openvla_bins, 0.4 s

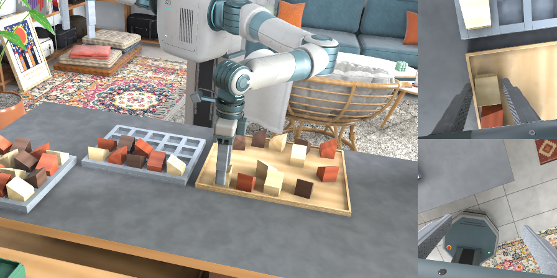R -432 -362 1391, -7 88 47, -77 -35 54, 128. L 36 87 1080, -7 88 46, 21 -44 87, 56. Base. Camera 620, 7 -88 -47

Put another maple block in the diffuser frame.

128 128 128 128 128 128 255 128 128 128 128 128 128 53 128 128 128
